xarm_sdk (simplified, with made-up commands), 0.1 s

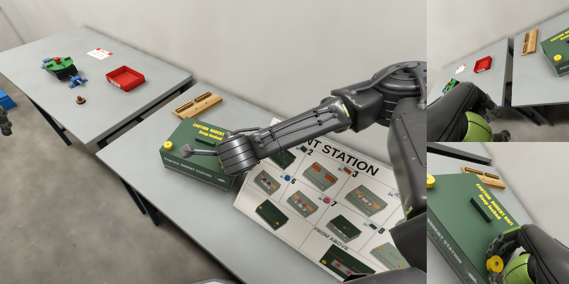R 425 -120 119, 1 0 -100, 96 -29 1, 13, tips 12 32 123, 31 57 123, 5 62 124, -10 40 62, -21 40 56. L 433 331 335, 0 1 -100, -94 34 0, 11, tips 15 -29 124, 15 -65 126, 6 -44 74, -10 -40 66, -21 -39 59. Base. Camera 97 -14 621, 64 -13 -76, -20 -98 0
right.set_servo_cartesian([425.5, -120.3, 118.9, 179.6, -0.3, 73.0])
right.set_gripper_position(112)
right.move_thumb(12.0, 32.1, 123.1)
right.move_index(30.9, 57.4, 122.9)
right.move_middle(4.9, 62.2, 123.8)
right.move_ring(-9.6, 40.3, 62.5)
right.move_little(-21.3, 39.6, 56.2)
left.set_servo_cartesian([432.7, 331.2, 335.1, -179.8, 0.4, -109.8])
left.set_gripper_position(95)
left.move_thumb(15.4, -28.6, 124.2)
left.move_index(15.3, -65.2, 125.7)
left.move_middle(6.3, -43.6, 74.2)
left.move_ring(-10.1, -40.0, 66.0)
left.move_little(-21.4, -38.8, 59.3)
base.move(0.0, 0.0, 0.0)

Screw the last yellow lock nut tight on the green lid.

right.set_servo_cartesian([428.9, -120.5, 120.0, 179.2, -0.3, 49.5])
right.set_gripper_position(0)
right.move_thumb(21.5, 70.0, 104.1)
right.move_index(20.7, 44.0, 117.4)
right.move_middle(4.9, 44.6, 115.8)
right.move_ring(-9.6, 40.4, 60.3)
right.move_little(-20.2, 40.6, 54.2)
left.set_servo_cartesian([433.5, 332.1, 333.5, -179.9, 0.4, -109.8])
left.set_gripper_position(92)
left.move_thumb(15.4, -28.4, 124.2)
left.move_index(15.1, -65.3, 125.7)
left.move_middle(6.3, -43.5, 74.1)
left.move_ring(-10.2, -40.0, 65.8)
left.move_little(-20.7, -38.9, 58.5)
base.move(0.2, 0.1, 0.0)
